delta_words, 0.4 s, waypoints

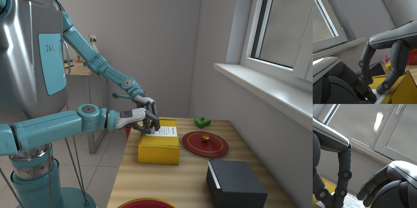R -3 323 602, 63 71 31, 76 -65 -4, 16, tips 15 32 124, 21 63 125, 4 63 125. L -17 330 645, 16 80 -58, -65 53 55, 0, tips 13 -42 122, 22 -50 125, 4 -52 126. Base. Camera 1134, 2 35 94, 100 -4 0

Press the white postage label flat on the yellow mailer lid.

R left 3 up 22 near 10 tipnear 1 tipleft 1 open 63t500456497i500519500m500519500 L up 22 away 15 tipaway 1 ccw 2 open 38t501523501i500476501m500481498
